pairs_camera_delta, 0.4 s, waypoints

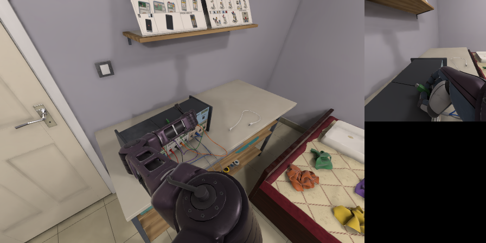R 8 -29 818, -50 15 85, 75 -42 51, 0, tips 15 30 90, 16 46 91, 5 38 52, -8 36 47, -18 35 42. Base. Head -66 39. Camera 1501, 0 -78 -63

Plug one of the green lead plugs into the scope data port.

position x=+0 y=+2 z=+2 rotation rx=+0.0 ry=-0.1 rz=+0.1 thumb thumb_x=+2 thumb_y=+16 thumb_z=-10 index index_x=+3 index_y=-15 index_z=-11 middle middle_x=+0 middle_y=+0 middle_z=+0 ring ring_x=+0 ring_y=+0 ring_z=+0 little little_x=+0 little_y=+0 little_z=+0 | base forward=+0 left=+0 turn_left=+0.0
